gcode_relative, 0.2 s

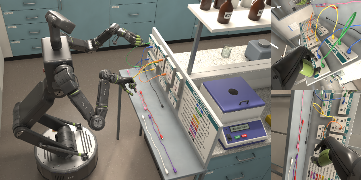R 455 -265 146, 49 -63 -60, 79 61 0, 11, tips 15 28 125, 16 65 125, 6 44 74, -10 40 66, -22 39 60. L 629 121 266, 97 0 -26, 0 100 1, 12, tips 15 -27 124, 15 -66 125, 6 -44 71, -10 -39 65, -22 -40 58. Base. Camera -15 -1573 1373, 26 71 -66, 96 -29 7

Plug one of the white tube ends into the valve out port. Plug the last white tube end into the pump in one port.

T1 G91 G1 X-0.5 Y0.1 Z0.2
T2 G91 G1 X-38.7 Y4.6 Z12.6 A-0.2 B2.6 C2.2 S11.1
T2 M100 (thumb) 0.0 -1.2 -0.1
T2 M100 (middle) 0.1 -0.1 1.6
